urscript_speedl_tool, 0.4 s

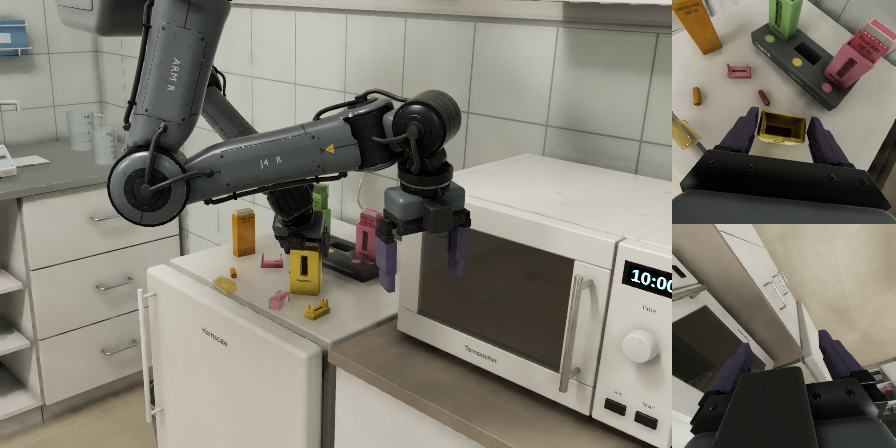R 125 362 895, 5 99 11, -92 9 -38, 94. L -49 515 1393, 13 72 68, 98 0 -18, 69. Base. Camera 615, 1 31 95, 100 -2 0

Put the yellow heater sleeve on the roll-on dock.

speedl(in_tool([0.000, 0.000, 0.000, 0.00, 0.00, 0.00]), a=5) # right
rq_move(0) # right
speedl(in_tool([0.000, 0.000, 0.000, 0.00, 0.00, 0.00]), a=5) # left
rq_move(104) # left
set_base([0.000, 0.000, 0.000])
